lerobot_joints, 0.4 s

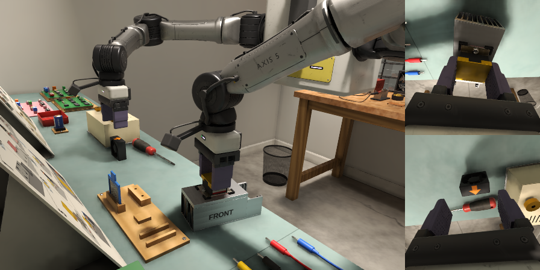R joints 90 50 -104 99 88 -76 48, 537 -282 120, 1 0 -100, 1 -100 0, 76. L joints 103 26 -125 106 95 -59 61, 485 113 96, -1 0 -100, -23 -97 0, 47. Torso joints 368. Camera 826 507 368, -58 -74 -34, -80 60 3
{"right_j1.pos": 90.3, "right_j2.pos": 50.0, "right_j3.pos": -103.7, "right_j4.pos": 98.9, "right_j5.pos": 87.7, "right_j6.pos": -76.3, "right_j7.pos": 48.4, "right_grip.pos": 81, "left_j1.pos": 102.9, "left_j2.pos": 25.8, "left_j3.pos": -125.3, "left_j4.pos": 105.7, "left_j5.pos": 94.7, "left_j6.pos": -58.7, "left_j7.pos": 61.5, "left_grip.pos": 50, "t1.pos": 367.7}

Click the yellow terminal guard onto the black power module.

{"right_j1.pos": 90.3, "right_j2.pos": 50.1, "right_j3.pos": -103.7, "right_j4.pos": 99.0, "right_j5.pos": 87.7, "right_j6.pos": -76.4, "right_j7.pos": 48.3, "right_grip.pos": 81, "left_j1.pos": 100.7, "left_j2.pos": 26.3, "left_j3.pos": -123.9, "left_j4.pos": 105.3, "left_j5.pos": 92.7, "left_j6.pos": -59.7, "left_j7.pos": 62.0, "left_grip.pos": 39, "t1.pos": 367.4}
